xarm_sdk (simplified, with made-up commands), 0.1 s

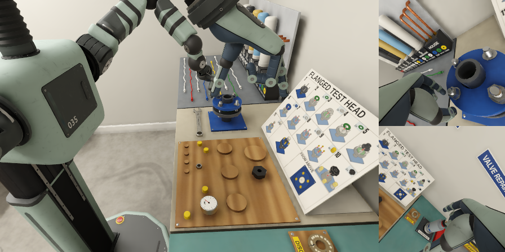R 508 -103 427, -1 0 -100, 100 1 -1, 61, tips 13 -11 103, 13 89 104, 5 37 62, -9 34 56. L 444 478 116, 1 -1 -100, -60 -80 0, 18, tips 12 -18 104, 13 -60 105, 6 -37 62, -8 -33 55. Base. Camera 464 -390 573, -14 79 -59, 99 13 -6
right.set_servo_cartesian([507.6, -103.4, 427.5, -179.6, 0.2, 90.3])
right.set_gripper_position(640)
right.move_thumb(12.7, -10.6, 103.2)
right.move_index(12.7, 88.9, 103.7)
right.move_middle(5.1, 36.6, 62.3)
right.move_ring(-8.6, 33.9, 55.6)
left.set_servo_cartesian([444.2, 477.6, 115.7, 180.0, -0.5, -37.1])
left.set_gripper_position(193)
left.move_thumb(12.3, -17.7, 104.2)
left.move_index(12.7, -60.1, 105.4)
left.move_middle(5.6, -36.9, 62.0)
left.move_ring(-8.1, -33.5, 55.3)
base.move(0.0, 0.0, 0.0)

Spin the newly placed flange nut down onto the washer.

right.set_servo_cartesian([508.4, -104.1, 426.9, -179.6, 0.2, 90.3])
right.set_gripper_position(639)
right.move_thumb(12.7, -10.6, 103.3)
right.move_index(12.8, 88.0, 104.2)
right.move_middle(5.0, 36.7, 62.3)
right.move_ring(-8.3, 33.6, 55.9)
left.set_servo_cartesian([445.5, 459.4, 115.7, 180.0, -0.4, -37.1])
left.set_gripper_position(184)
left.move_thumb(12.1, -18.4, 104.6)
left.move_index(12.7, -60.0, 105.3)
left.move_middle(5.5, -36.9, 62.1)
left.move_ring(-8.1, -33.5, 55.4)
